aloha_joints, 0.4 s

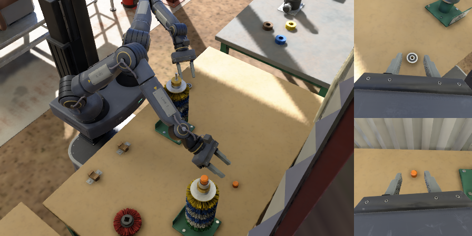R joints -40 63 -52 83 -55 -17 -106, 727 -94 805, 83 13 -54, 16 -99 0, 52. L joints 122 68 104 143 114 -40 -24, 315 259 774, 60 -49 -63, -63 -77 0, 49. Torso joints 345. Base. Camera 971 -731 1894, -37 52 -77, 81 59 0
[2.127, 1.186, 1.818, 2.502, 1.994, -0.697, -0.422, 0.45, -0.693, 1.096, -0.905, 1.449, -0.963, -0.304, -1.845, 0.47, 0.345, 0.000, 0.000, 0.000]

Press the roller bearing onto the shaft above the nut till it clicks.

[2.037, 1.164, 1.650, 2.503, 1.821, -0.587, -0.334, 0.45, -0.692, 1.096, -0.905, 1.449, -0.964, -0.303, -1.845, 0.47, 0.345, 0.000, 0.000, 0.000]
